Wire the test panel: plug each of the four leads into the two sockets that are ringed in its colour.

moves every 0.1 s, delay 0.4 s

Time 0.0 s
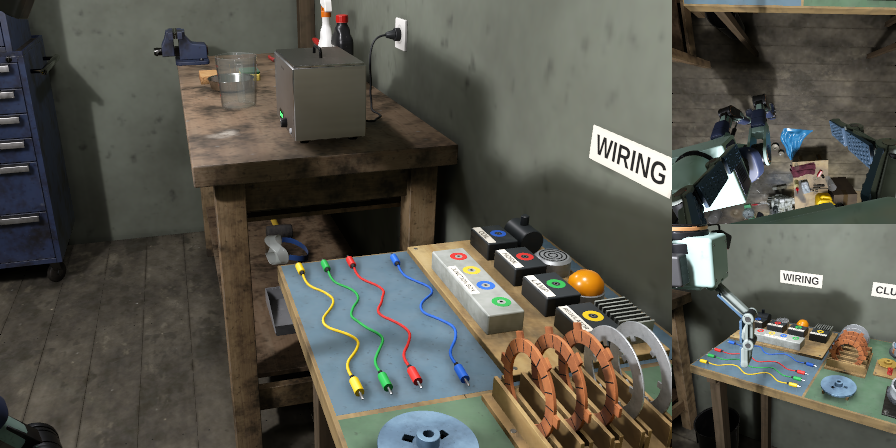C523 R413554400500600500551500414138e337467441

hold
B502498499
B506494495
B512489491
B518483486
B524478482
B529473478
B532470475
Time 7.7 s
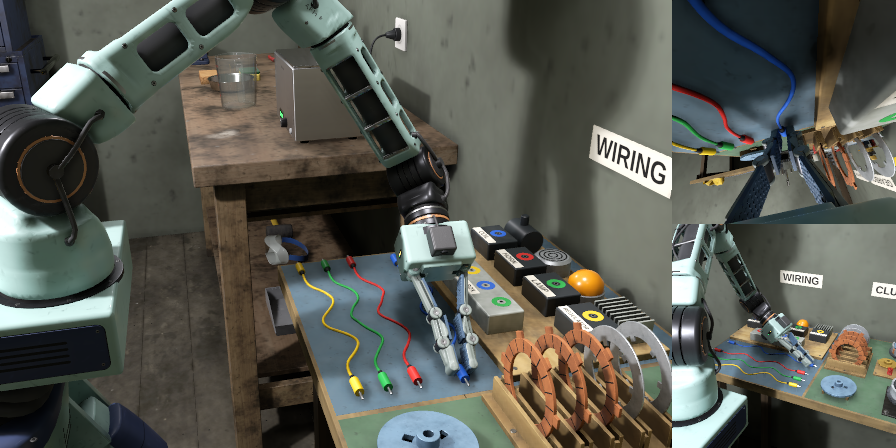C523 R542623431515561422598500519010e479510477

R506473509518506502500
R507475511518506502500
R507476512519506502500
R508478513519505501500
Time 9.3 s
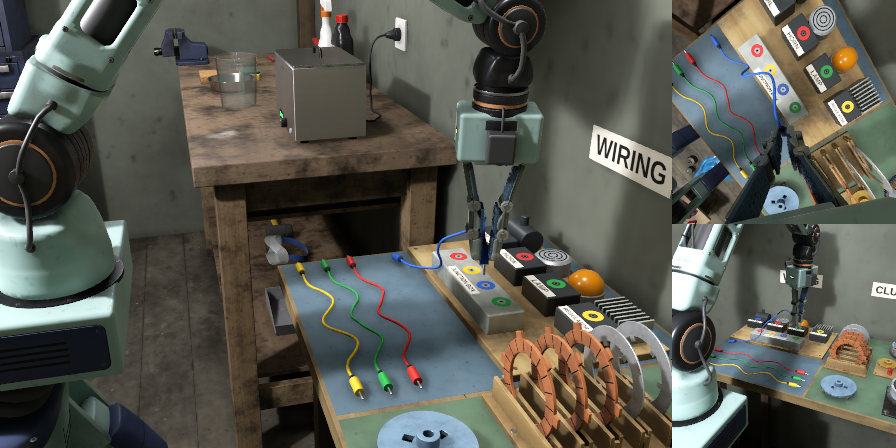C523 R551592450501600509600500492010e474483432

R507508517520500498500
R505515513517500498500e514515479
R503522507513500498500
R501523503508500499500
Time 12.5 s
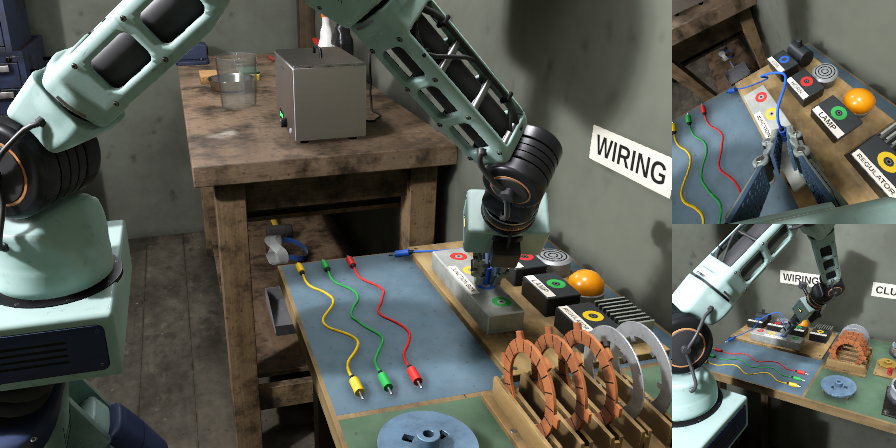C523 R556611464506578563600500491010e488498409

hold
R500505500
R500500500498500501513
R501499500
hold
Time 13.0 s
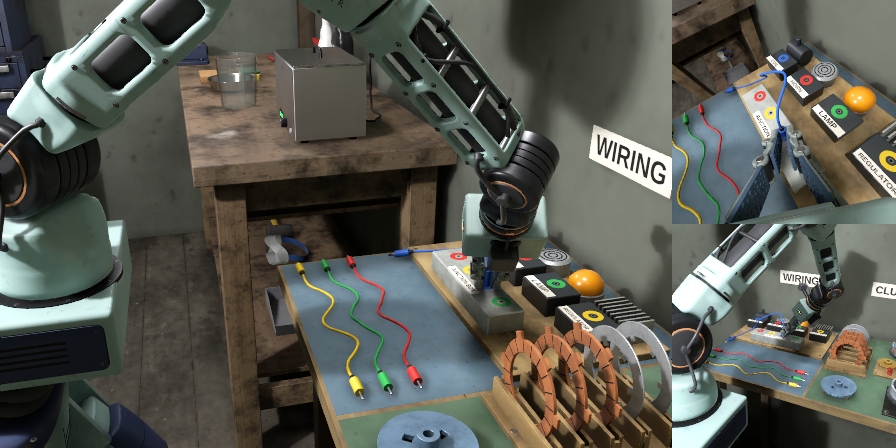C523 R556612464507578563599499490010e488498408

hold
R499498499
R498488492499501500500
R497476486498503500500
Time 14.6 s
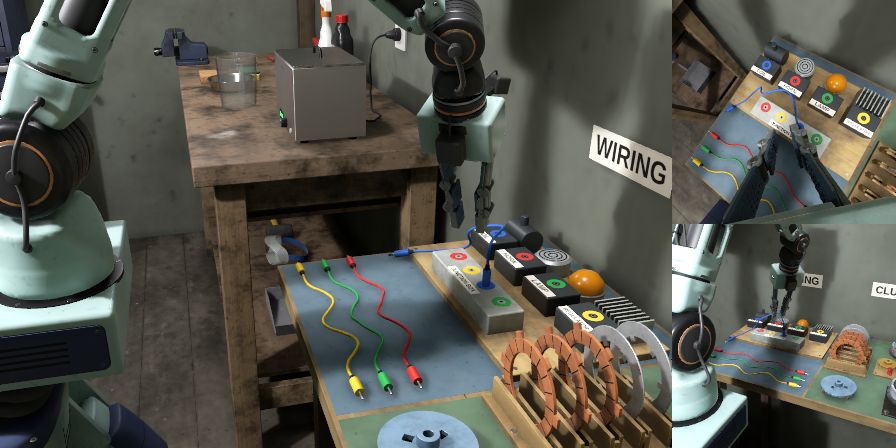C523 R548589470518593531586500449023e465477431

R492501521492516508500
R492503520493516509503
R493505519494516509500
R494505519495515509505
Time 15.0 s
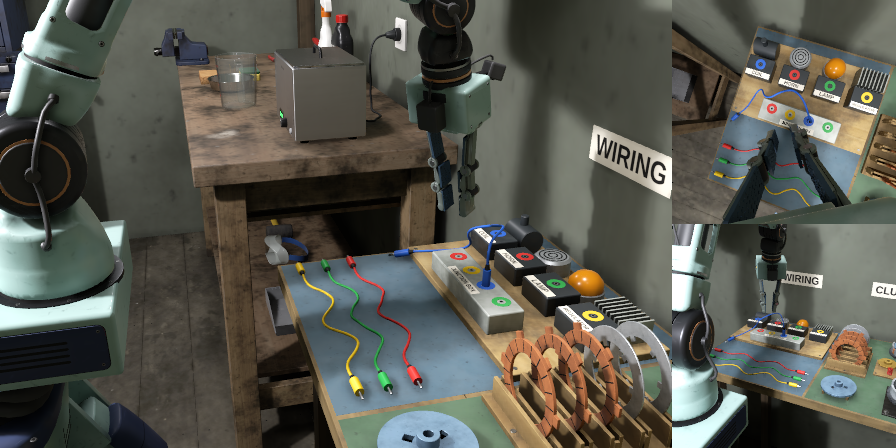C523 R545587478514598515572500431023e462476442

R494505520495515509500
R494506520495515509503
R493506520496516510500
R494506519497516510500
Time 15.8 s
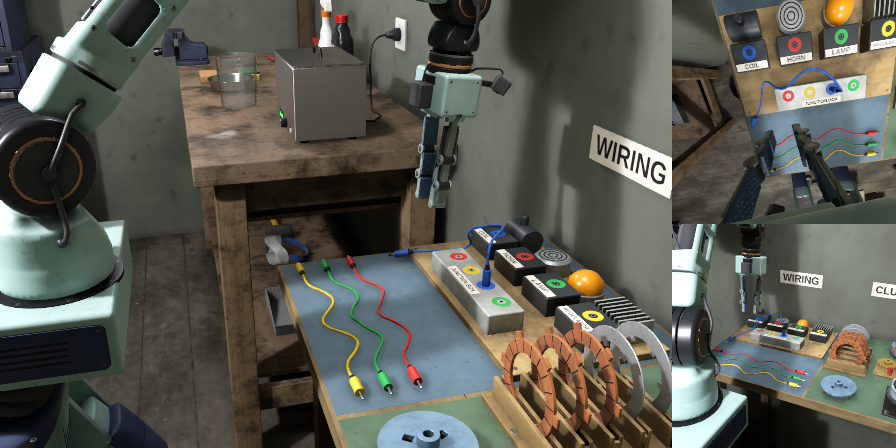C523 R538590496489599496532500405032e471490461

R495511516500515511500
R496514515501515510500
R496517514502515510500
R497519511502515510500
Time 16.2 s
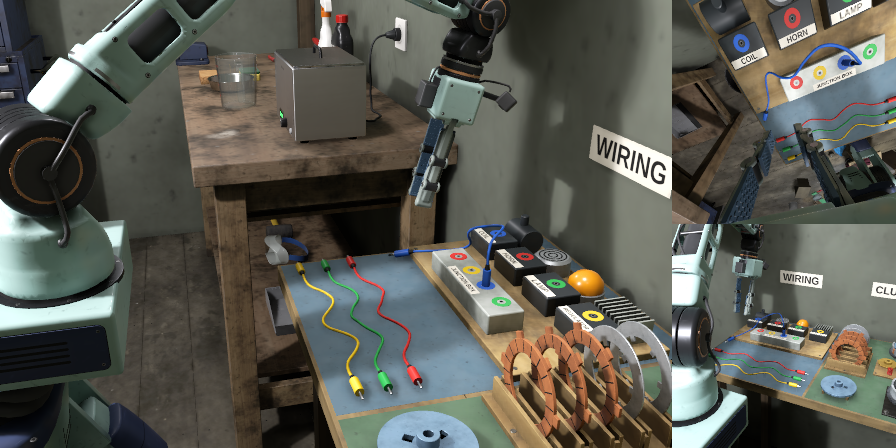C523 R536593504473596497509499400038e479500467

R499522508502516511500
R500523506503515510500
R500524503503512507500
R501523501502509505500
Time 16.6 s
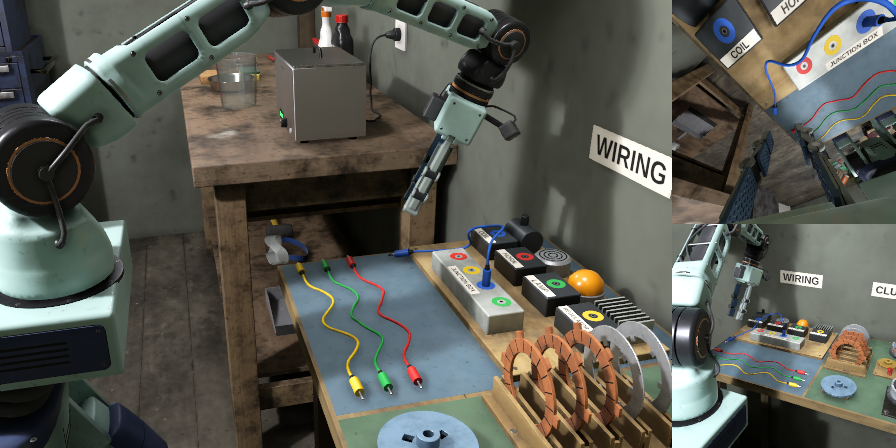C523 R534600510458591506486500401039e487512469

R500518500
R501513500501501501500
R500507500
R500504500
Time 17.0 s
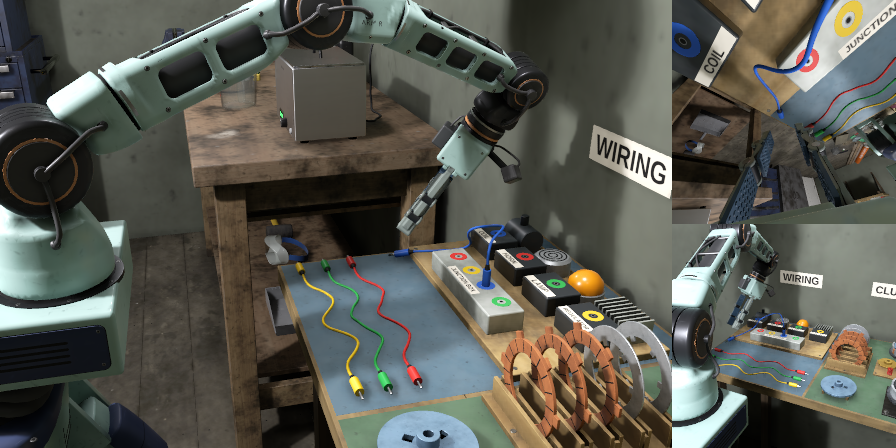C523 R534610512449584518467500406040e493521467

hold
hold
hold
R494503501500500499481
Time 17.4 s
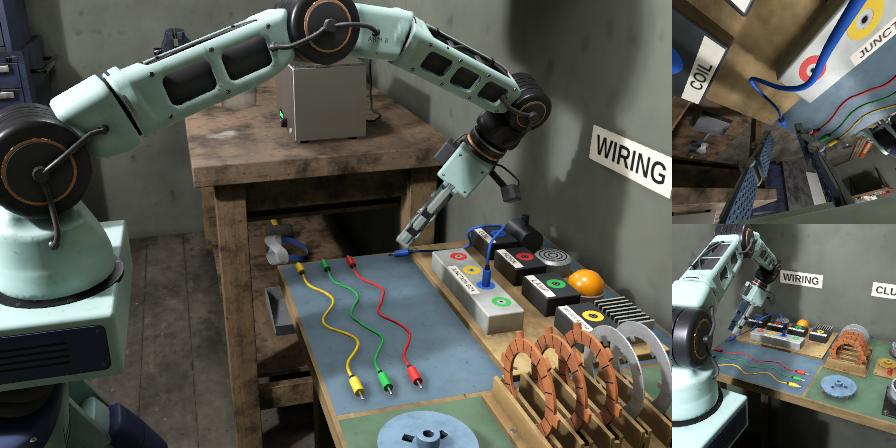C523 R534615512447583520465500406039e496525466

R489507503
R489510504499500499500
R492512502e495498507
R496512501
R498511501
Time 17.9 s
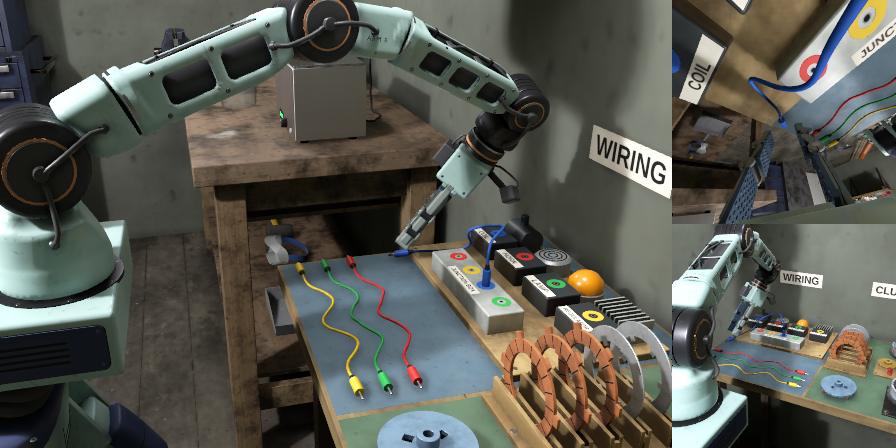C523 R533616512448583520465500406039e495524466

R500507500
hold
hold
R500500500500500499479
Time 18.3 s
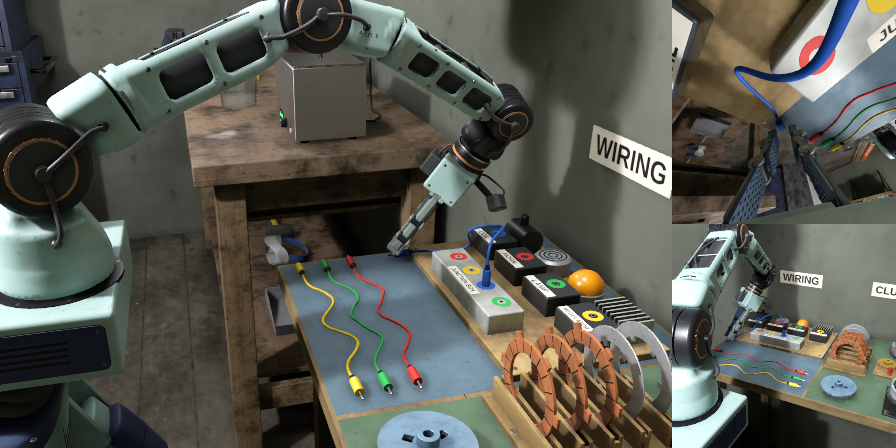C523 R529620513449584519465500406020e493523468

hold
R500500500
hold
hold
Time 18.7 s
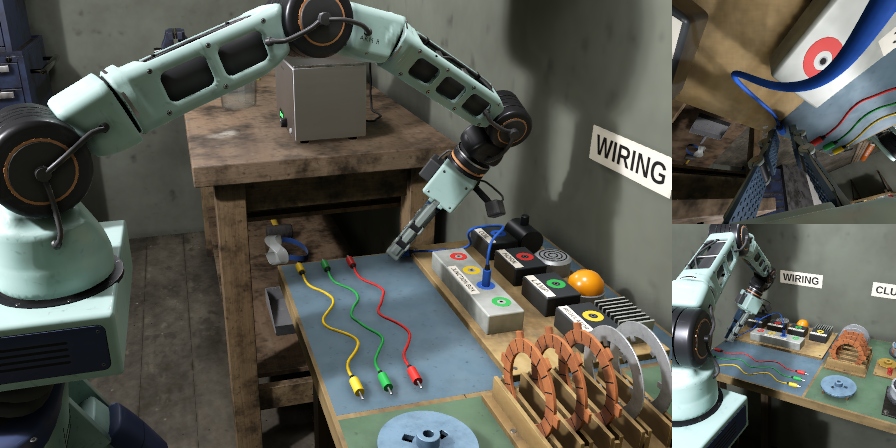C523 R529622513449584519465500406020e494524469

hold
R495500500
R487499501
R480499502
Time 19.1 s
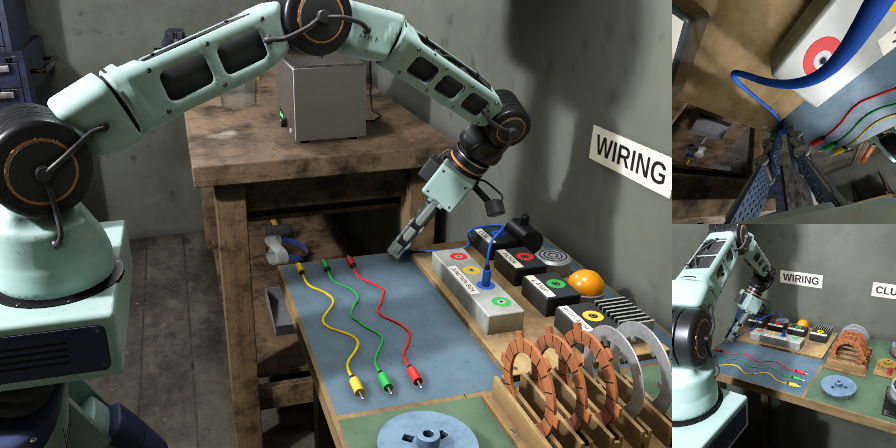C523 R529622513449584519465500406011e493524469

R478499502
R483500501500500500511
R492500500
hold
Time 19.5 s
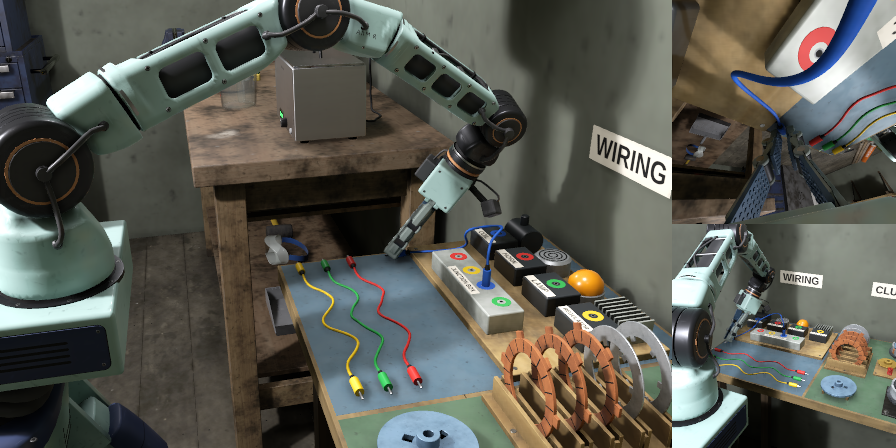C523 R527622513449584519465500406011e492521469

hold
R501498500500500501506
R501493500
R504489500500500500509
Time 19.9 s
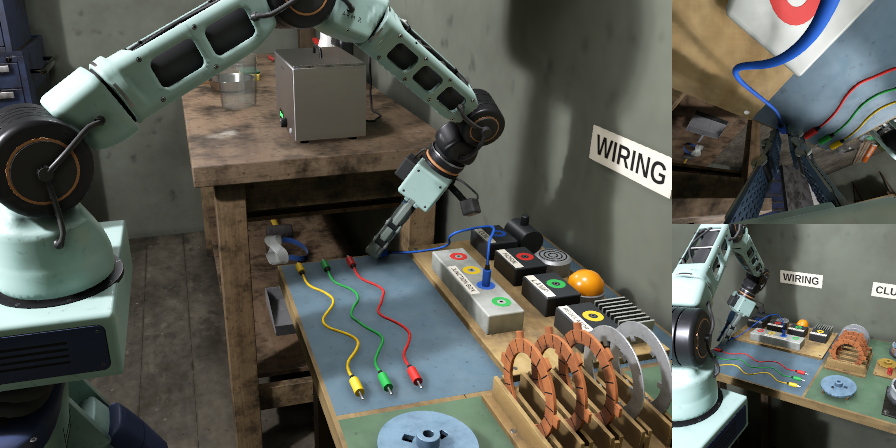C523 R520622514450584520464500407018e489515469

R512486499
R518489499500500500507
R520494499
R514499499
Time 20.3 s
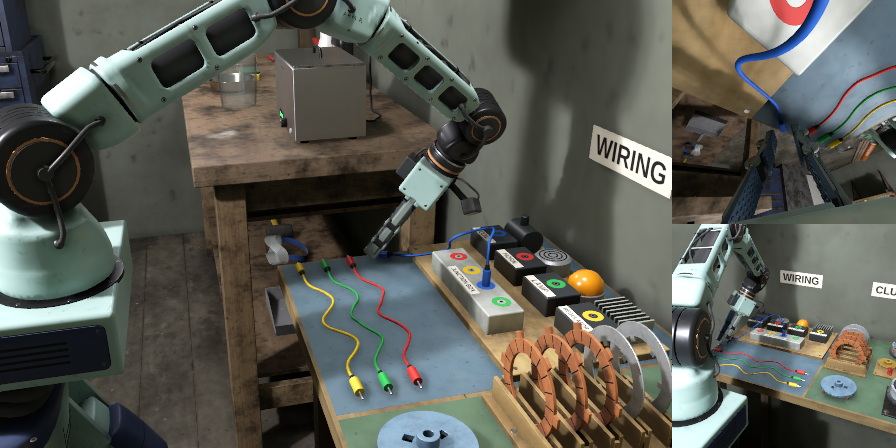C523 R520621514449584520464500407028e489515469

R506501500
R501502500
hold
hold
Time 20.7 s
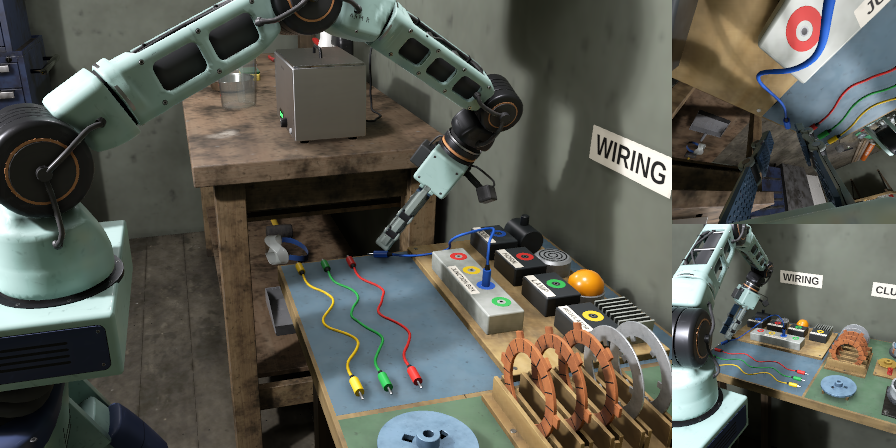C523 R527616514449584519465500406040e491518468

hold
R496502499501502503496
R491505498503504507484
R489509497503505508500
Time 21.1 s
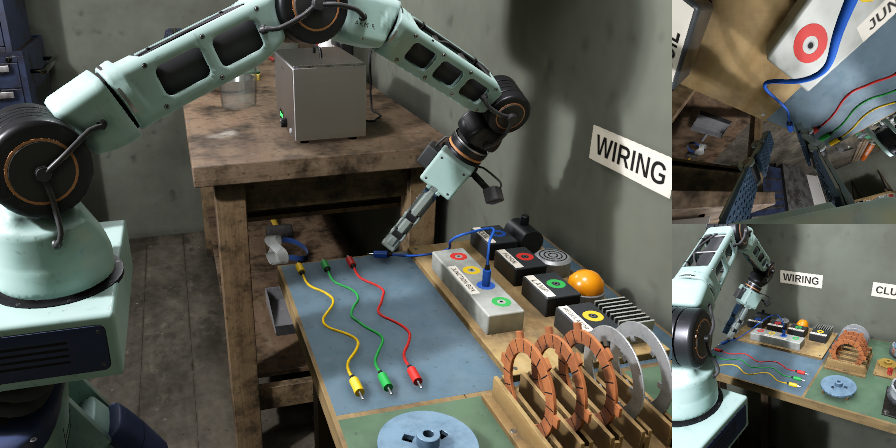C523 R528617514449584520465500407040e492520468

R490510497503505507500
R493511498502503504500
R497509499501501502500
R500505501
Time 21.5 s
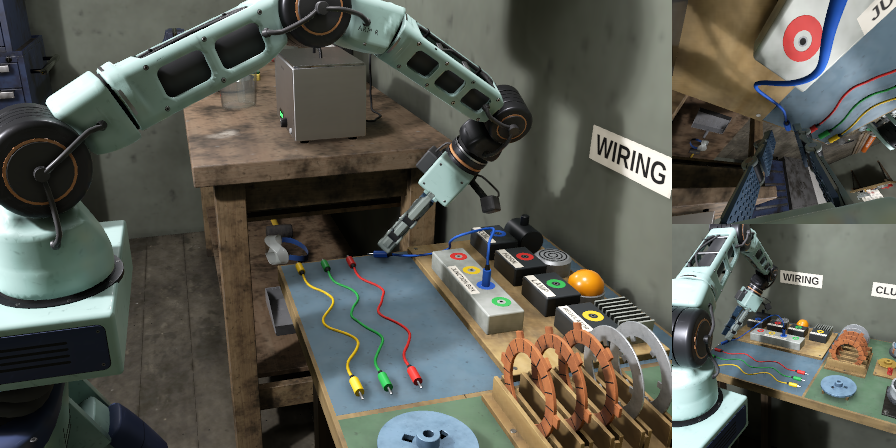C523 R526618513445580524461500408028e493521466

hold
hold
R499500499500500500475
hold
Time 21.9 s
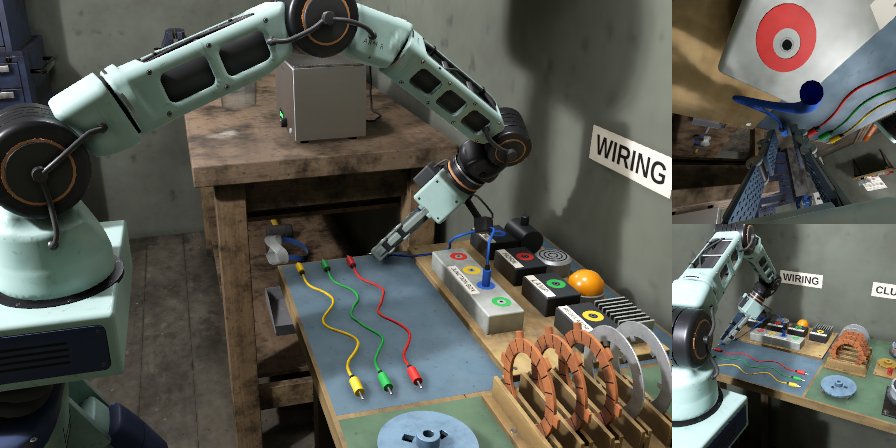C523 R523622512441576528457500410024e495523465

R500500500
hold
hold
hold
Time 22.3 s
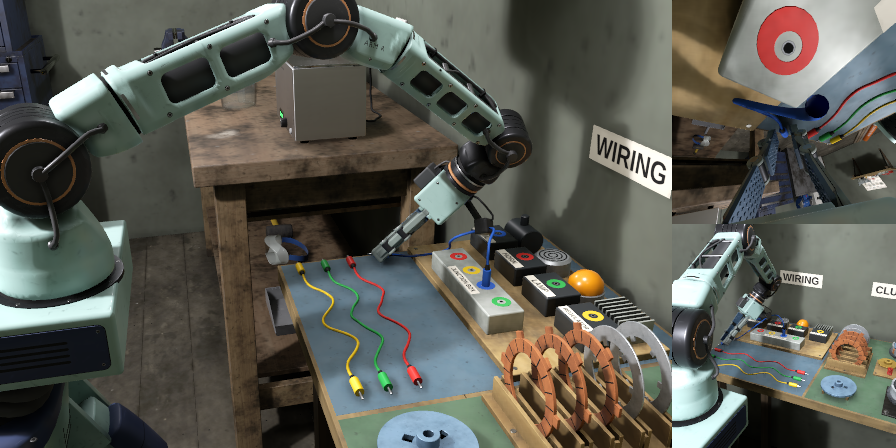C523 R523623512441576528457500409019e495524465

R500498500500500499500
R500486501498500496500
R501472501496499492500
R506462502494496487500
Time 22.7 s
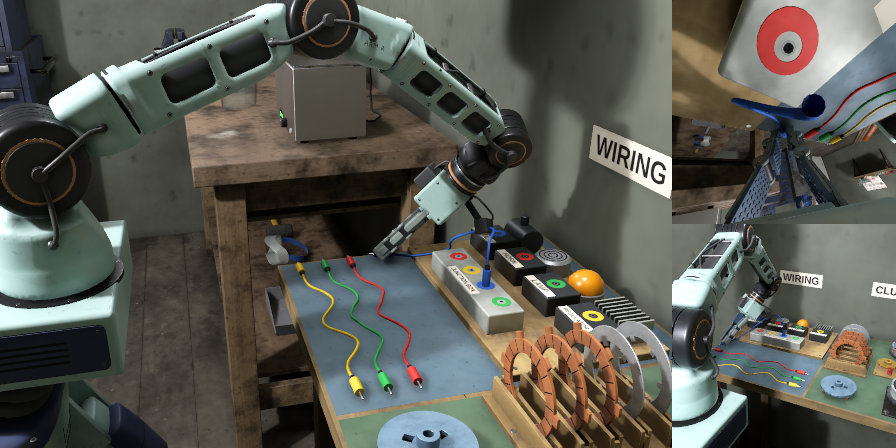C523 R523623512441576528457500410011e495524465

R510460502493494485500
R513460503493493484500
R514462502493492484500
R515463503494492484500
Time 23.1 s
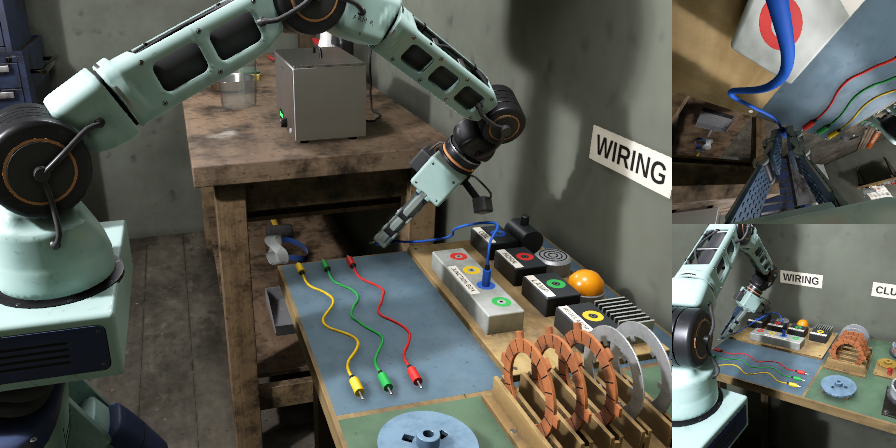C523 R524615512448582524458500409010e492516465

R515464503494493483500
R517468502495493483500
R521470502496492483500
R526477501496493483500
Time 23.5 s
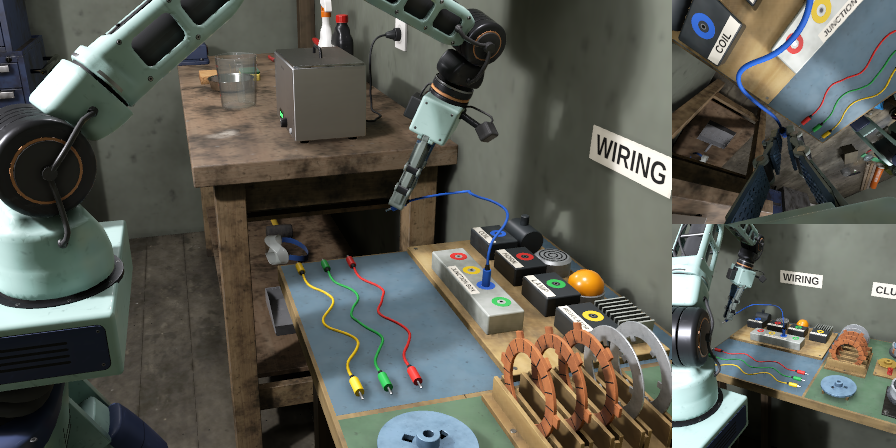C523 R530597514468594511469500405010e480503468

R529484501496493483500
R531491500496493483500e488496508
R533495500497493482500e487496507
R533499499498496481500
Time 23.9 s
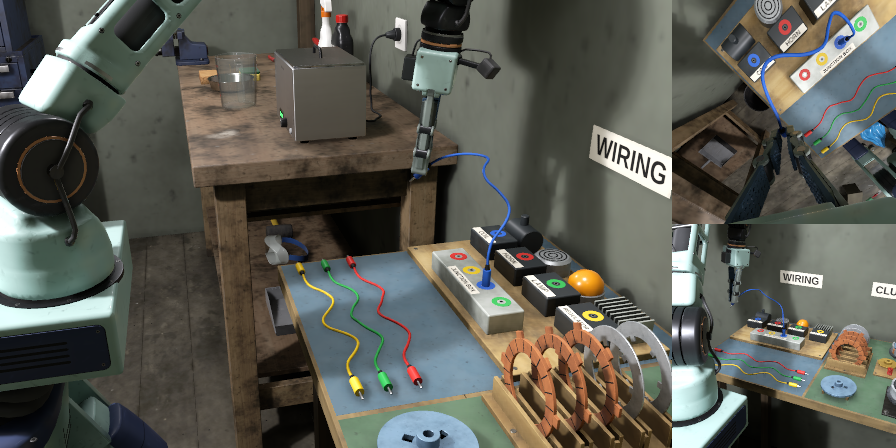C523 R538583515492600502480501402010e471495470

R534501499498498480500
R534508498498499480500
R532517499498500481500
R523533499498500481500
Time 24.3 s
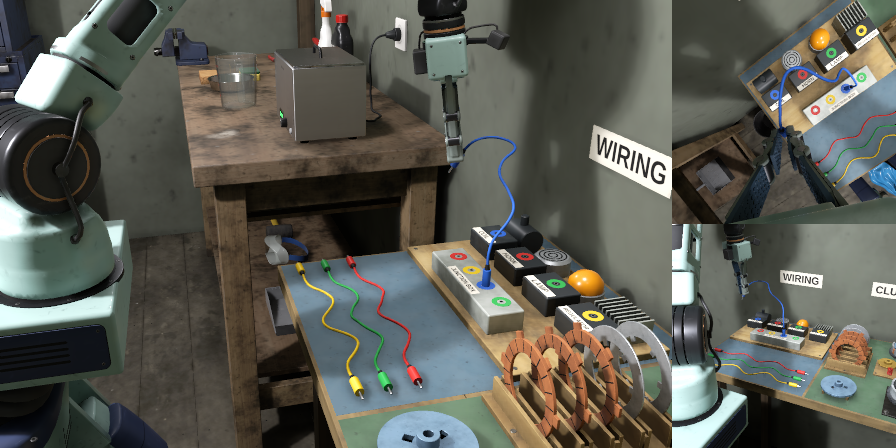C523 R552579515518598498489500401010e466493473

R512544499498500482500
R502544500498500485500
R498536500499501490500
R497526499
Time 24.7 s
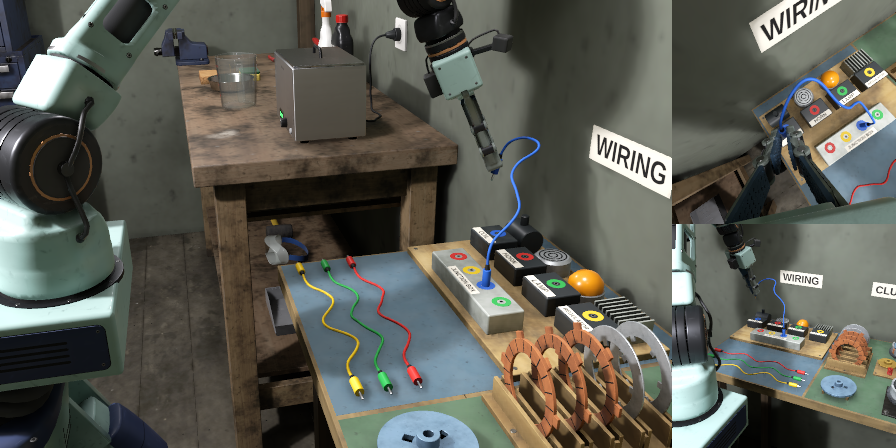C523 R566584515545589496490500400010e462493477

R499516499500500499500
R500508499
R499505499
hold
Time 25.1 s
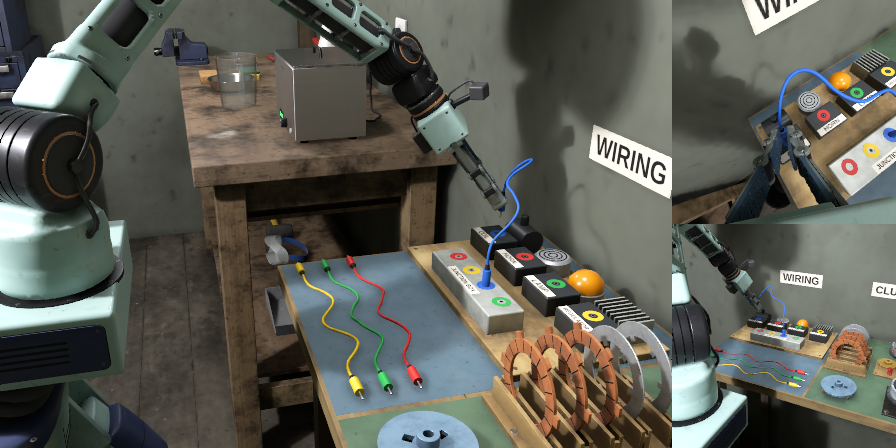C523 R567601515561579494490500400010e455500488

R500501500
hold
hold
R500502502
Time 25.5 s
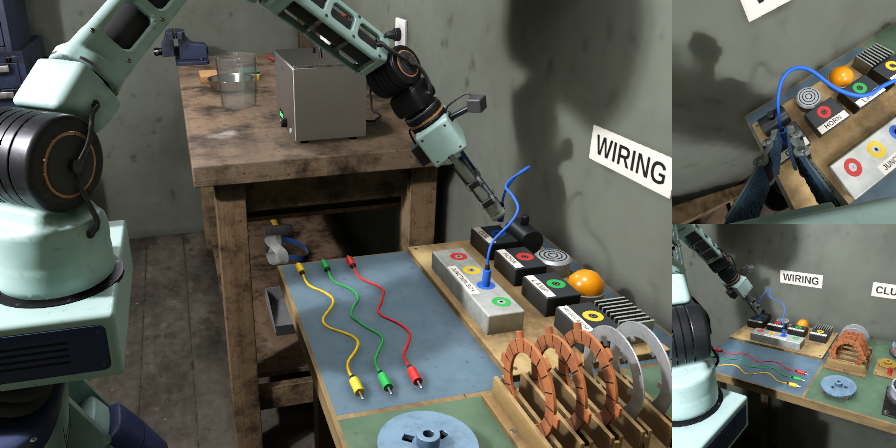C523 R567605514561579494490500400010e455503490

R500504503
R500505502
R500505501
R500507500
R500508500
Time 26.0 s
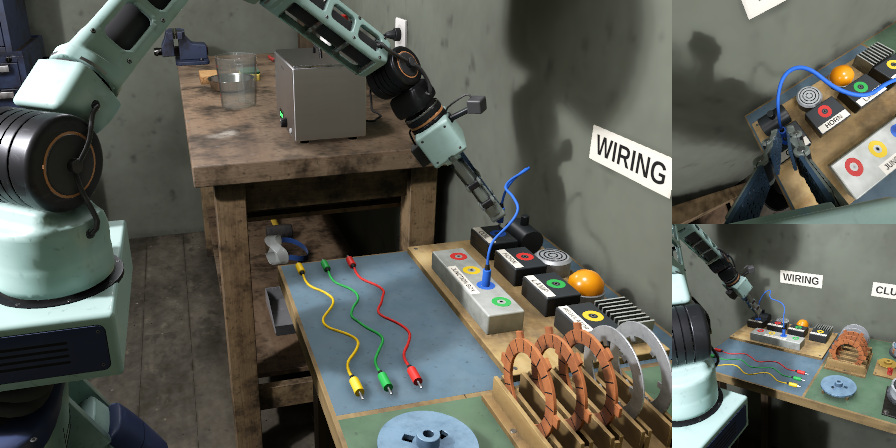C523 R567605515561579494490500400010e456503491

hold
hold
R499507500
R499512500
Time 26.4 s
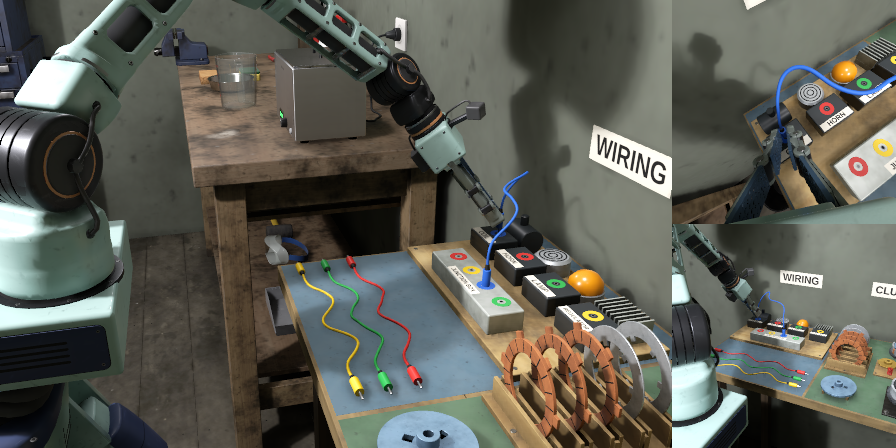C523 R567608515561579494490500400010e456505492

R499516499
R498517499
hold
hold
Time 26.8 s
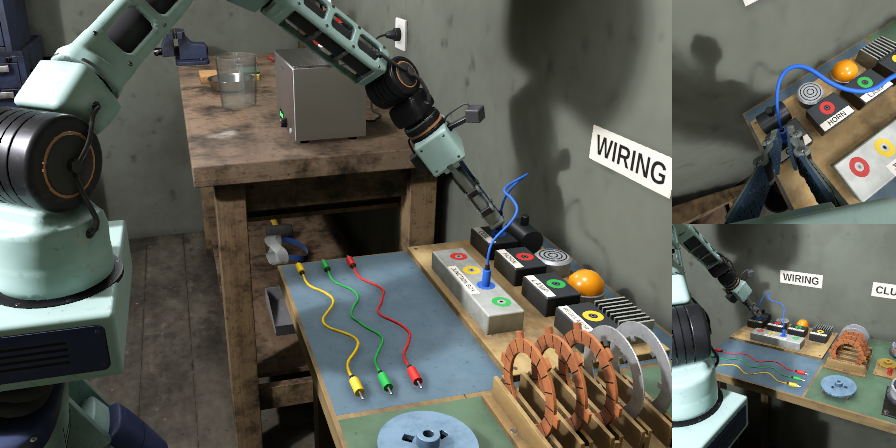C523 R567609515562578495491500400010e456506492

R500506500
R500500500499500503513
R500499500
hold
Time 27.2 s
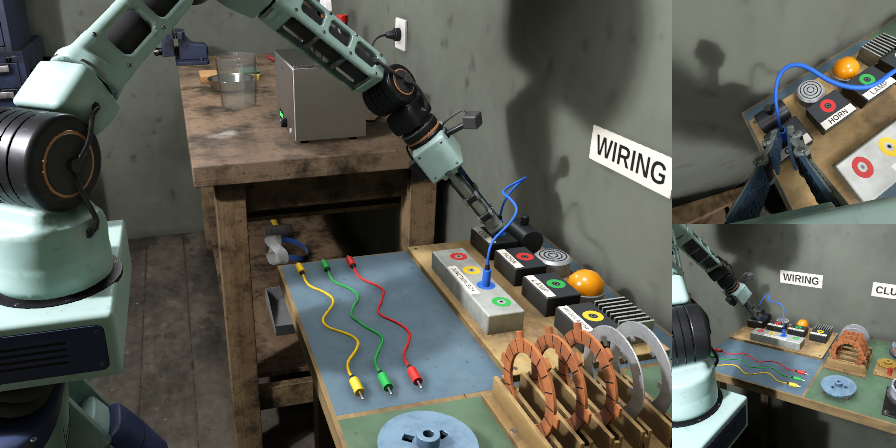C523 R567611515563577495491501400010e455507494

R500499500
R499498501
R491488501
R482476502500502501500
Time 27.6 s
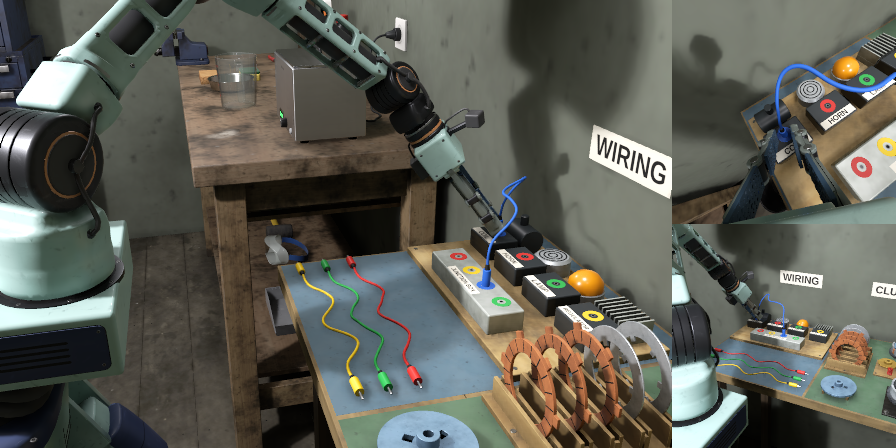C523 R567611515561579494491500400024e456507493

R475465504501505505500
R473461505502507509500
R475463504502509512500
R478467504502511514500
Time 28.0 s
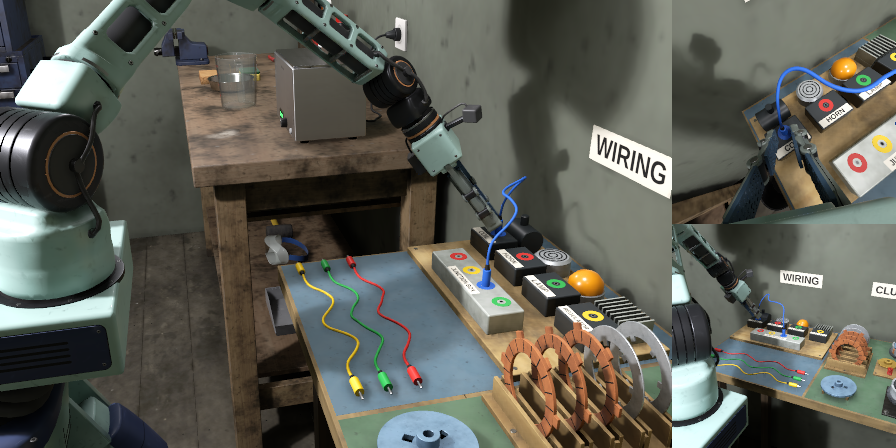C523 R565607516561579494490500400024e455505492

R480471505503512515500
R481474503504512515500
R480477501505512515500
R479482500506512514500
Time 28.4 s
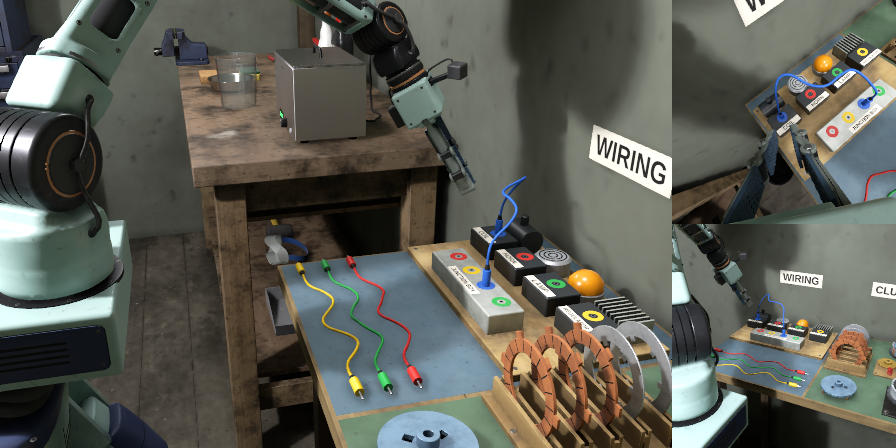C523 R553591517549587490479500402024e450495486

R479489498506512514500
R478495497507511514500
R480501495507511513500
R481505494508511513504
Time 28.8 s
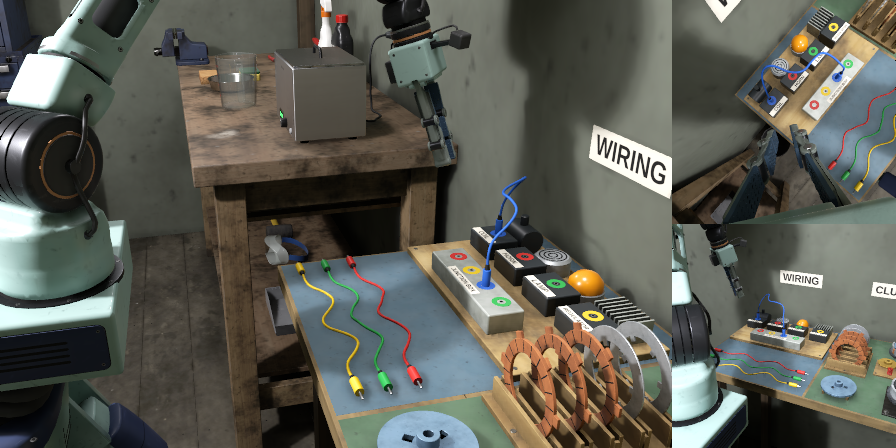C523 R545580518527596489462500408024e454492481

R483508494508511512500
R484510493509512512506
R484510493509512512500
R485510492509511511503
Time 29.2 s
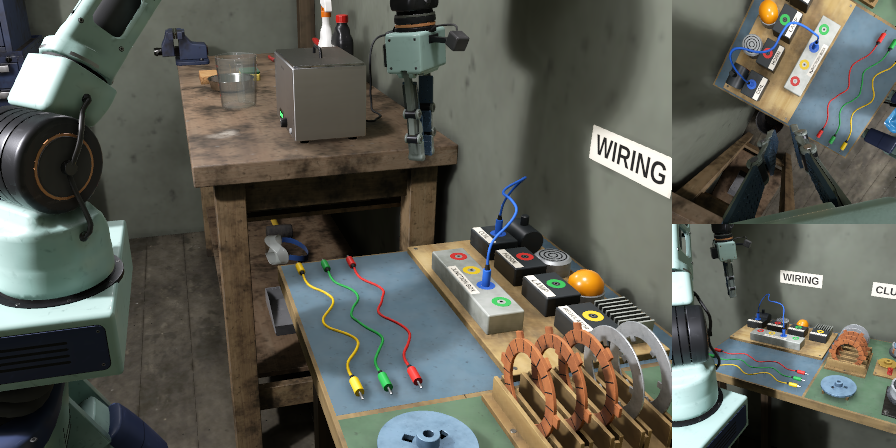C523 R536579516506600496447500415024e457490476

R485511492510511510500
R485511492511511510500
R485510492511511510503
R484512492512512509505
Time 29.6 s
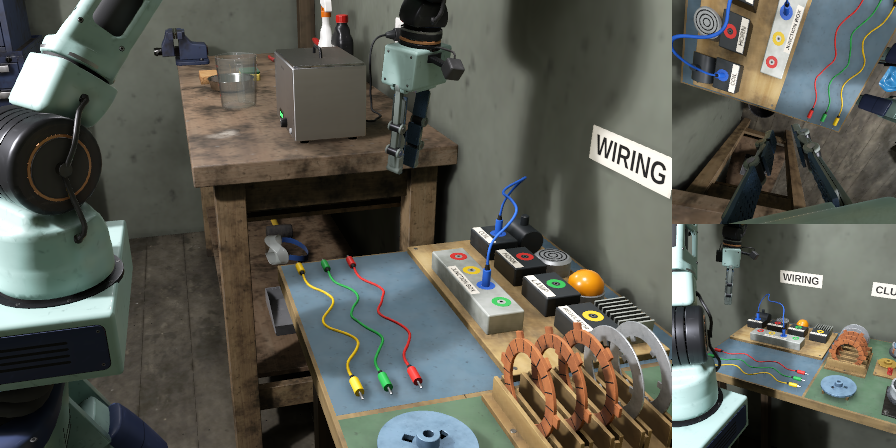C523 R529583513489599510433500426032e460488471

R484512491512511508500
R484513491512511508500
R485515491512511508500
R486517492512511507500
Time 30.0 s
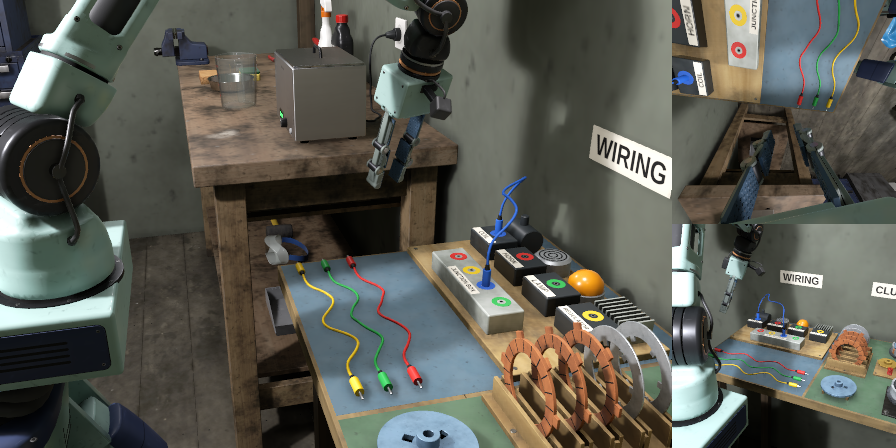C523 R522588510478593529421500439038e463485464

R487520492512511506500
R489523493513511506500
R492526493513511505500e521512492
R494527494513511504500
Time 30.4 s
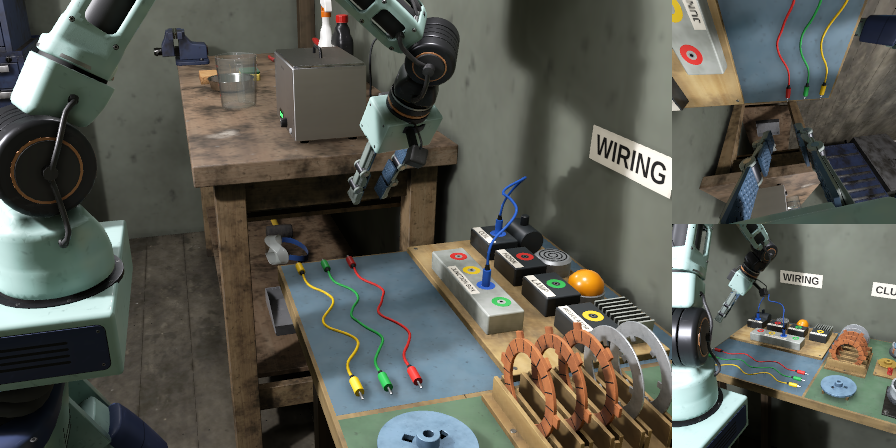C523 R515595506474583550412500453038e465483456

R496527496511509503500
R499525498507506502500
R499520499504503501500
R499513500
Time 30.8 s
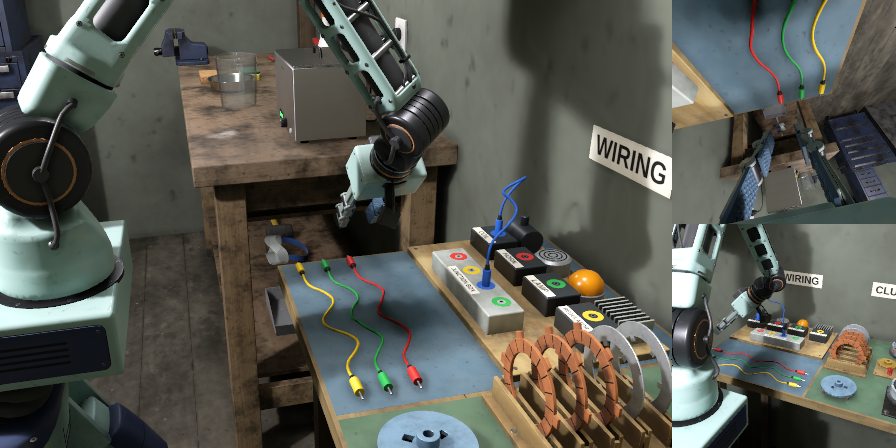C523 R510605503478569569405500469038e472486451

R500507500
R501504500
hold
hold
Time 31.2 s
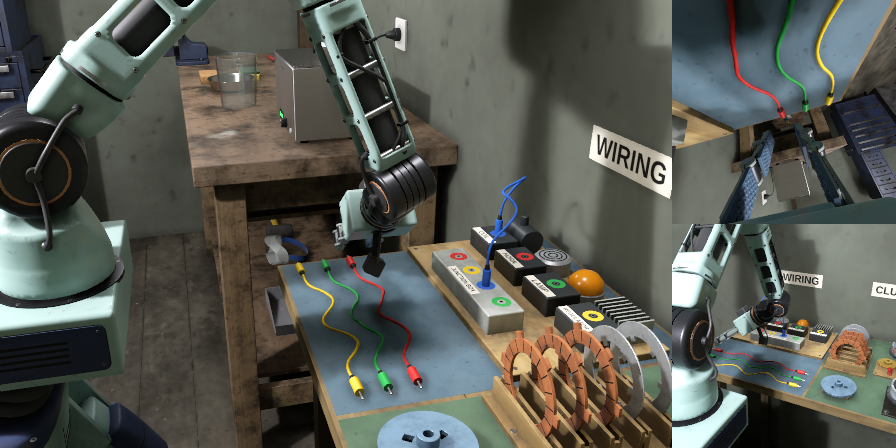C523 R510615502482561577403500477038e482494449

R500500500
hold
R499502500500500500487
R498508502
R497515504500500500488
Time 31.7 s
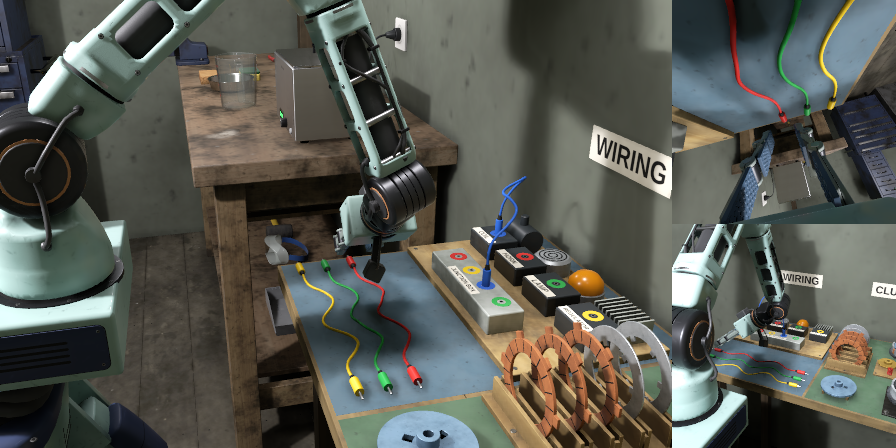C523 R510616502482561577403500476038e483495449

R498516504
R498514501
hold
R500502500
hold
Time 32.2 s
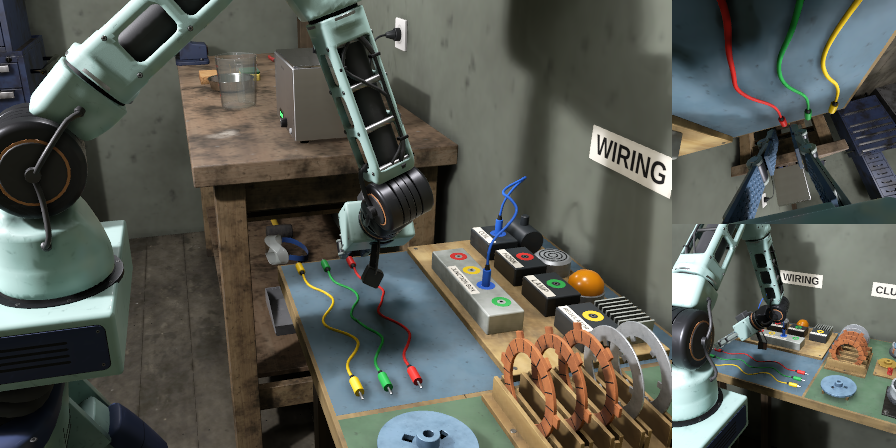C523 R509620503482561577403500476024e485497450

R500501500500500501476
hold
hold
hold
